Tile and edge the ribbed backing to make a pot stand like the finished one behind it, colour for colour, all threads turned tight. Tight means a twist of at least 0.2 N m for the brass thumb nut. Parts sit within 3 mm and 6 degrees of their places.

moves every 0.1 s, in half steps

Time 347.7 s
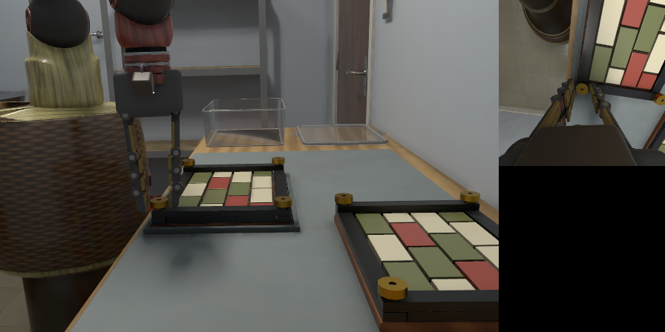C513 R467544414500600500597500525033e432390465

hold
R497498503499496499500
R496498502499500499480
hold
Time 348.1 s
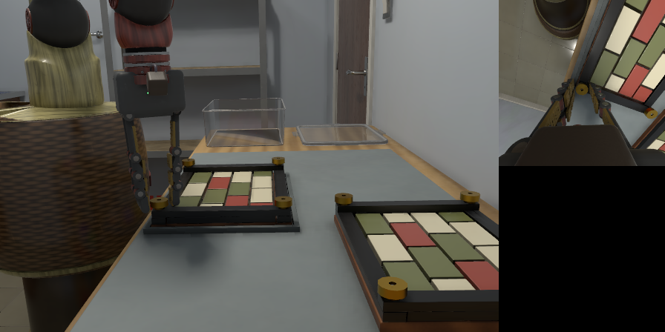C513 R467544415500600500593500538033e431390465

R499496501
hold
hold
hold
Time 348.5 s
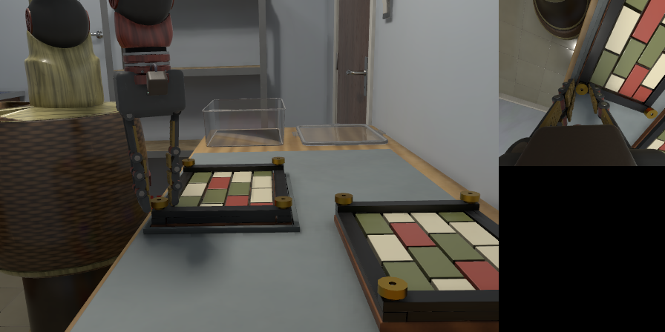C513 R467544415500600500593500538030e432390465

hold
hold
hold
hold
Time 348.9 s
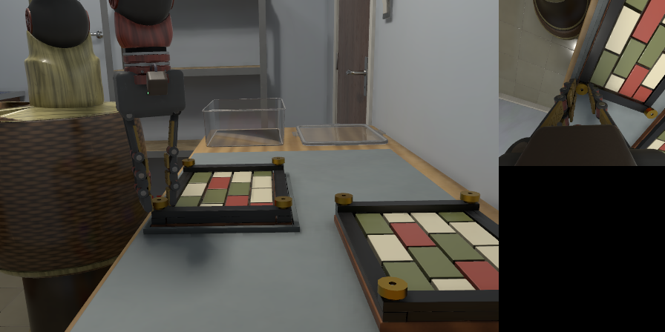C513 R467544415500600500593500538024e432390465

R497496500500508500500
R497496500500546500500
R497496500500588500500
R497496500500614500500
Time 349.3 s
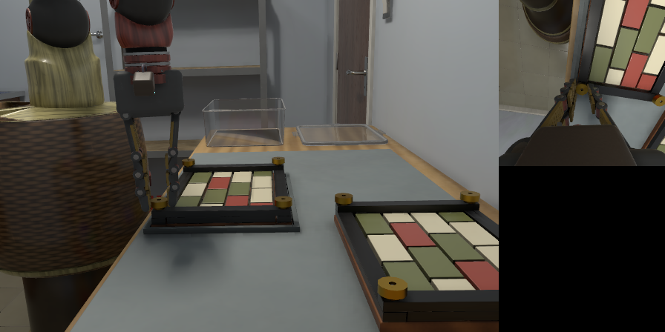C513 R467544415500600500598500518024e432390465

R497496500501618499500
R497496500501618499500
R496496502501618499500
R496496502500618500500
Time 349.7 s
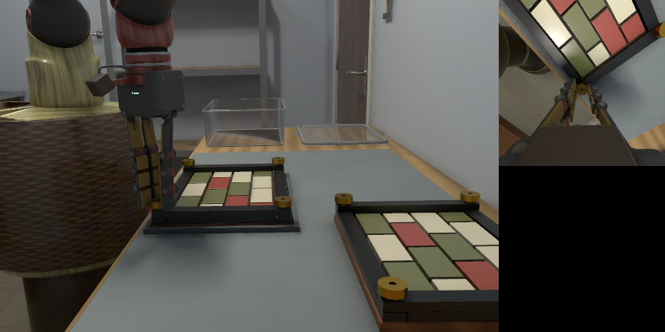C513 R467544414500600500573500432023e432390465

R496496502500618500500
R496496502501620499500
R496496502501620499500
R494496503501618499500
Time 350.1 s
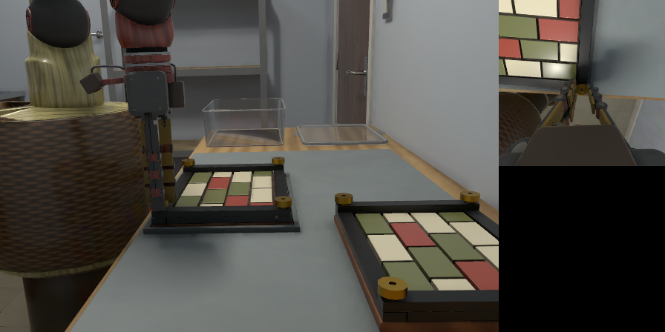C513 R467544414500600500498500400023e432390465

R494496503500618500500
R494496503501618499500
R494496503501618499500
R496496504501618499500
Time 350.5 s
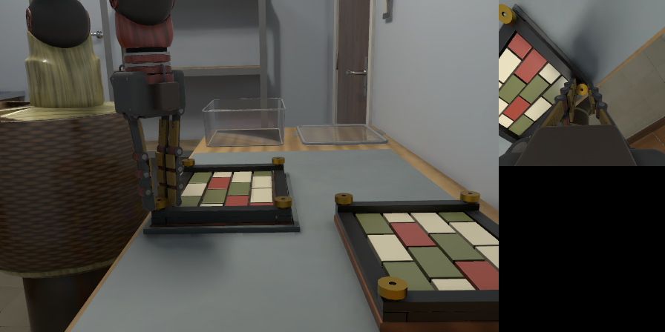C513 R467544414500600500432500427023e432390466

R496496504501620499500
R496496504501620499500
R496496504501618499500
R496496504501618499500
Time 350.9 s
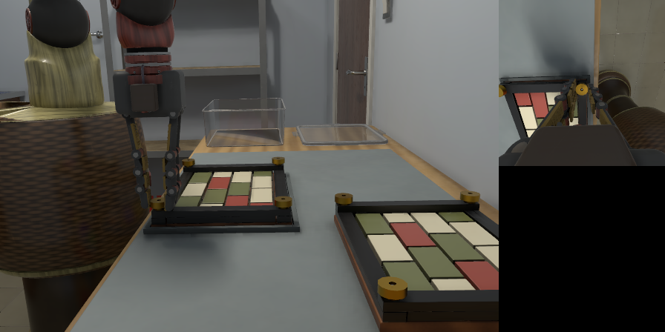C513 R467544414499600499401499512023e432390466

R496496504501618499500
R497496503500618497500
R497496503500618497500
R497496503500618497500
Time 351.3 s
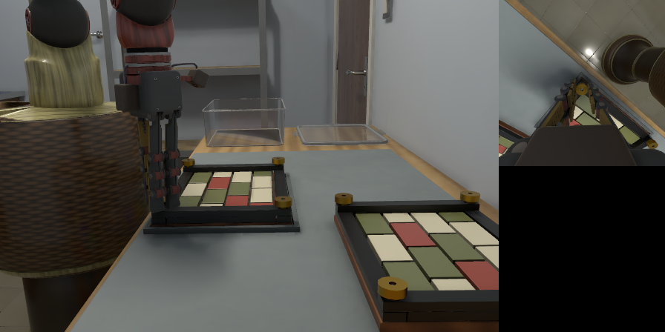C513 R467544414499600500434500575023e432390465

R497496503500618497500
R497496503500620497500
R499496501500620497500
R499496501501618499500
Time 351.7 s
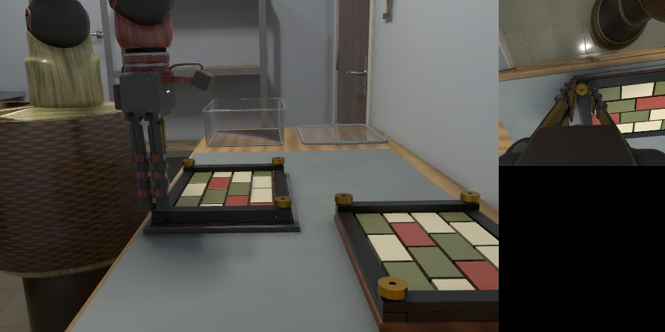C513 R467544414500600500522500597023e432390465

R499496501500610500510
R499496501500572500509
hold
hold
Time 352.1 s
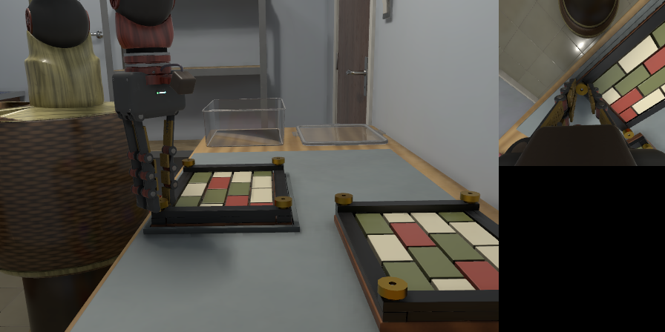C513 R467544415500600500568500573024e432390465

R499494501500500500500
hold
hold
hold
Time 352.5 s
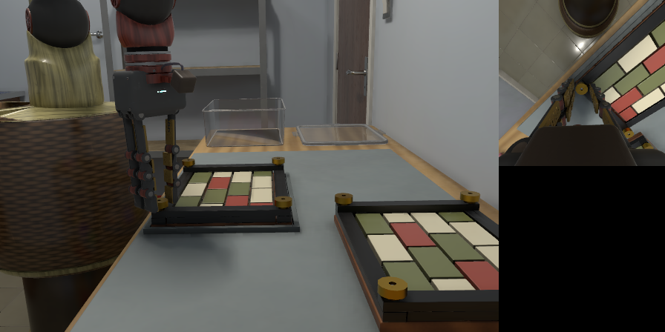C513 R467544414499600500568500573033e432390466

R496498502500454500500
R497498500500408500500
R497498500500384500500
R499496501500382500500
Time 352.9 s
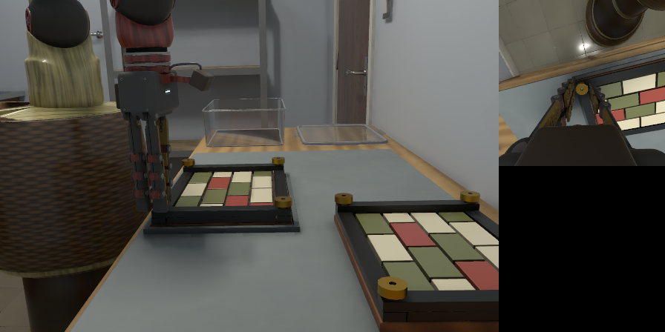C513 R467544414500600500514500599033e432390465

R497496503500380500500
R497496503500382500500
R496498502500382500500
R497498500500382500500
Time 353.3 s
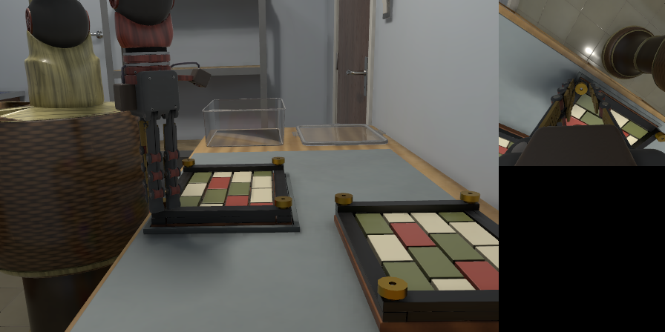C513 R467544415500600500444500583033e432390466

R499496501500382500500
R499496501500382500500
R499496501500382500500
R497498500499382501500
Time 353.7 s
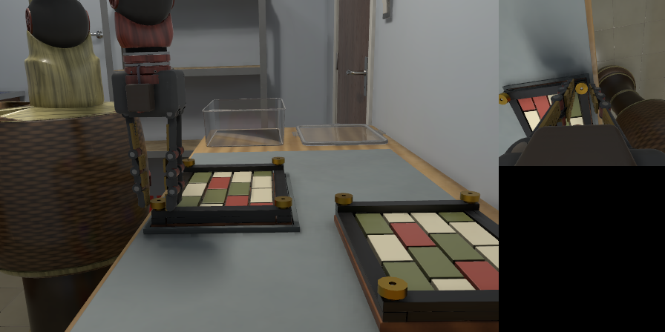C513 R467544415500600500400500504033e432390465

R497496500497380500500
R499496501500380500500
R497496503500382500500
R497498500500382500500
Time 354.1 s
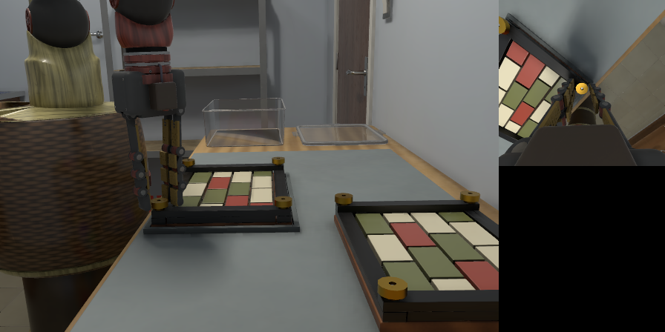C513 R467544415500600500431500428033e432390466

R497498500500382500500
R499496501499382501500
R499496501497382500500
R499496501500382500500
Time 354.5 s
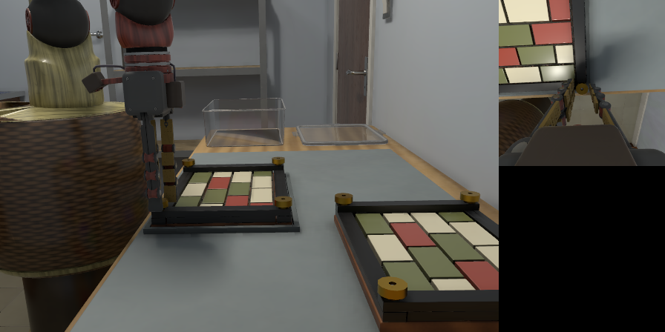C513 R467544414500600500507500400033e432390466

R496496502500382500500
R497496500500382500500
R499498501499382501500
R499498501499382501500
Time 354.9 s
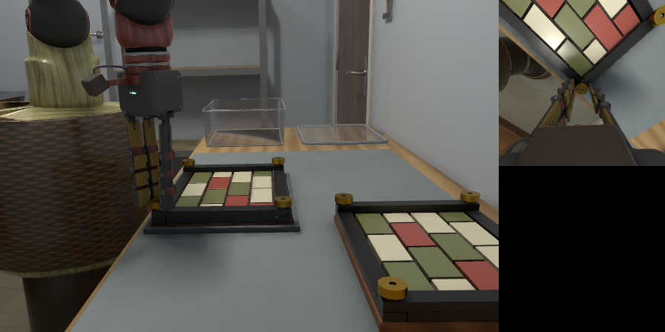C513 R467544414499600500578500438033e432390465

R499496501499382499500
R496496502500382500500
R496496502500382500500
R499498501500388500500
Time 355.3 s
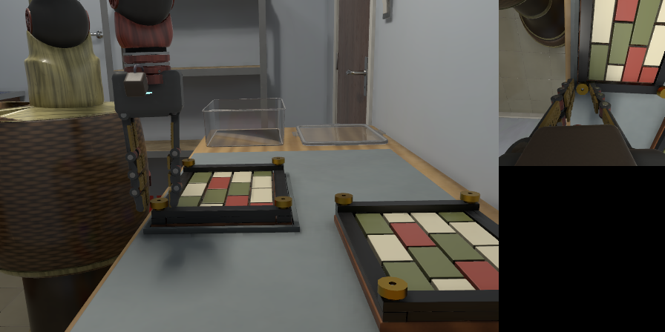C513 R467544415500600500600500506033e432390466

R499496501499428499500
R499496501500470500500
hold
R499496501500500500480
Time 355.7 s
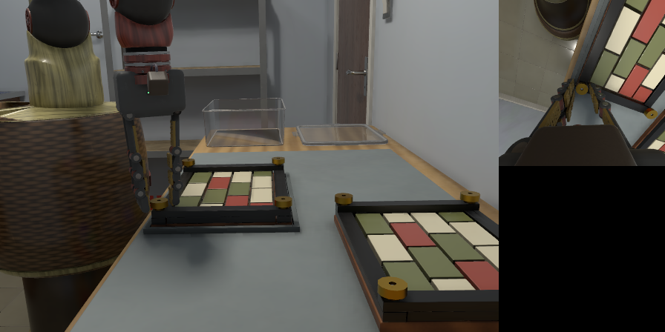C513 R467544414500600500592500538033e432390466

hold
hold
hold
R497498500
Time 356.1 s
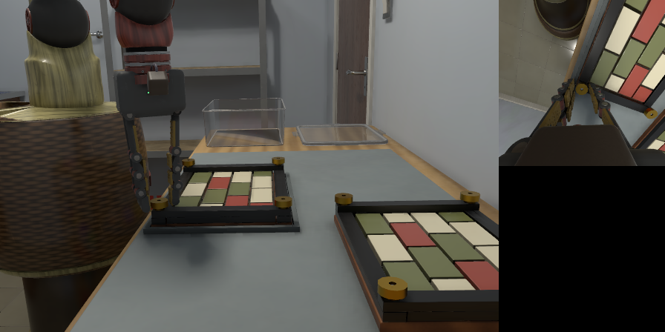C513 R467544415500600500593500538031e431390466

hold
hold
hold
hold
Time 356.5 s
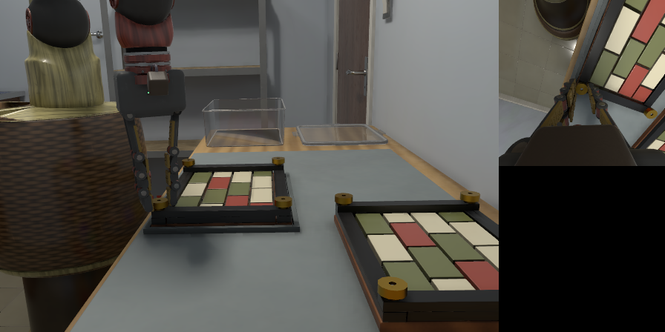C513 R467544415500600500593500538024e432390466

hold
R496498502500508500500
R496498502500546500500
R496498502500590500500
